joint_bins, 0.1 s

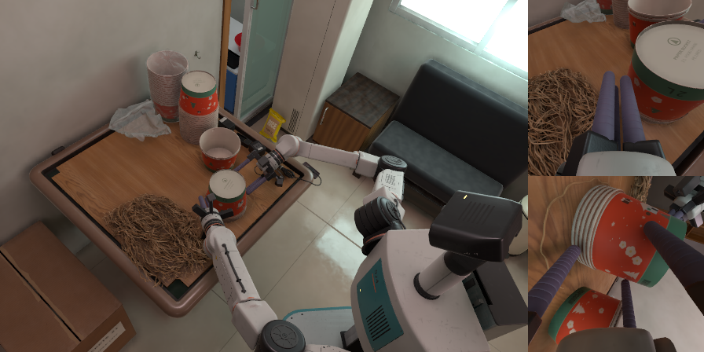R joints 123 134 55 108 110 62 118, 428 -564 77, 77 48 -41, -28 84 46, 105. L joints 93 -18 64 62 -3 -2 117, 579 -468 119, 19 -90 -39, -96 -26 13, 12. Torso joints 659. Camera 596 276 1278, -17 -58 -79, -99 10 14

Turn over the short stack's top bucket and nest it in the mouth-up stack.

128 128 128 129 128 127 129 230 128 128 128 128 128 128 128 26 128
